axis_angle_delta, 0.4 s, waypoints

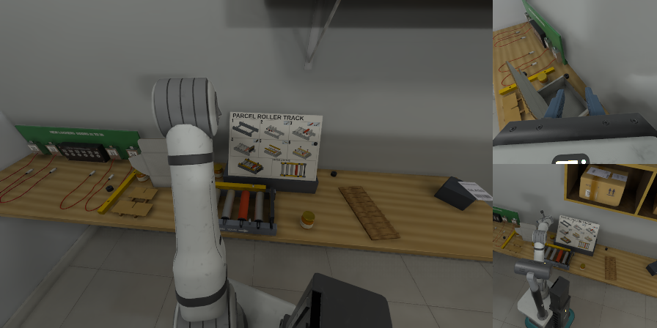R 466 -543 291, 77 -23 -60, -26 -96 3, 37. Base. Head -70 39. Camera -48 69 698, 26 -73 -63, -94 -34 0

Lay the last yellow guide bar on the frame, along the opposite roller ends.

position: 12.8 5.8 3.3; rotation: -0.07 -0.43 -0.90 15.9
base: 0.0 0.0 0.0
head: 0.1 0.0
